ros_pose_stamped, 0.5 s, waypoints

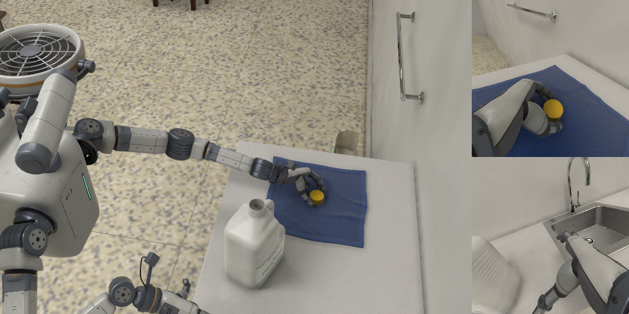R 497 -169 123, 50 61 -61, 80 -60 6, 96, tips 15 -36 106, 21 130 107, 4 130 108, -13 130 105, -31 125 83. L 726 318 24, 65 -27 -71, -38 -93 1, 54, tips 15 -13 125, 24 -81 126, 6 -81 125, -10 -40 66, -22 -40 57. Camera 680 -749 1234, -14 69 -71, 98 20 0
right_pose: {position: {x: 0.4966, y: -0.1689, z: 0.1228}, orientation: {x: -0.795, y: -0.414, z: -0.407, w: 0.174}}
right_gripper: {position: 0.0960}
right_thumb: {thumb_x: 0.0149, thumb_y: -0.0362, thumb_z: 0.1065}
right_index: {index_x: 0.0211, index_y: 0.1300, index_z: 0.1066}
right_middle: {middle_x: 0.0043, middle_y: 0.1304, middle_z: 0.1078}
right_ring: {ring_x: -0.0126, ring_y: 0.1304, ring_z: 0.1048}
right_little: {little_x: -0.0307, little_y: 0.1250, little_z: 0.0833}
left_pose: {position: {x: 0.7259, y: 0.3178, z: 0.0236}, orientation: {x: 0.908, y: -0.176, z: 0.373, w: 0.075}}
left_gripper: {position: 0.0538}
left_thumb: {thumb_x: 0.0150, thumb_y: -0.0125, thumb_z: 0.1246}
left_index: {index_x: 0.0237, index_y: -0.0814, index_z: 0.1256}
left_middle: {middle_x: 0.0062, middle_y: -0.0813, middle_z: 0.1255}
left_ring: {ring_x: -0.0099, ring_y: -0.0402, ring_z: 0.0655}
left_little: {little_x: -0.0219, little_y: -0.0402, little_z: 0.0573}

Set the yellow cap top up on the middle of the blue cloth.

right_pose: {position: {x: 0.4966, y: -0.1689, z: 0.1227}, orientation: {x: -0.795, y: -0.414, z: -0.407, w: 0.174}}
right_thumb: {thumb_x: 0.0153, thumb_y: -0.0355, thumb_z: 0.1062}
right_index: {index_x: 0.0212, index_y: 0.1300, index_z: 0.1067}
right_middle: {middle_x: 0.0044, middle_y: 0.1304, middle_z: 0.1079}
right_ring: {ring_x: -0.0125, ring_y: 0.1312, ring_z: 0.1050}
right_little: {little_x: -0.0306, little_y: 0.1255, little_z: 0.0835}
left_pose: {position: {x: 0.7060, y: 0.3258, z: 0.0565}, orientation: {x: 0.908, y: -0.177, z: 0.372, w: 0.075}}
left_gripper: {position: 0.0696}
left_thumb: {thumb_x: 0.0150, thumb_y: -0.0045, thumb_z: 0.1246}
left_index: {index_x: 0.0237, index_y: -0.0894, index_z: 0.1256}
left_middle: {middle_x: 0.0062, middle_y: -0.0893, middle_z: 0.1255}
left_ring: {ring_x: -0.0099, ring_y: -0.0403, ring_z: 0.0657}
left_little: {little_x: -0.0217, little_y: -0.0391, little_z: 0.0594}
